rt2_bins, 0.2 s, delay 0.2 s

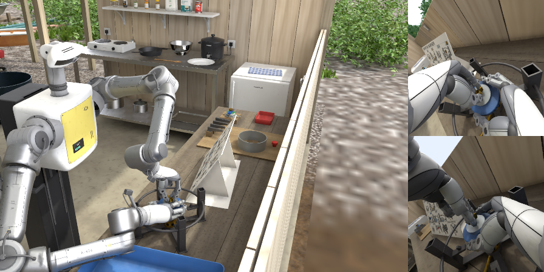R 524 -116 121, -10 92 -39, 99 11 0, 85, tips 12 12 135, 25 112 135, 8 116 135, -11 113 131. L 536 -114 147, 0 0 -100, -68 -73 0, 7, tips 17 -39 134, 26 -63 136, 7 -61 134, -11 -47 60. Base. Camera 875 -1103 933, -19 87 -45, 97 23 3

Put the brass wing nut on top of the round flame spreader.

0 128 128 128 128 128 128 82 128 128 128 128 128 128 128 128 128 128 128 128 128 128 128 128 128 128 228 128 130 128 128 127 128 128 127 128 128 128 128 128 128 128
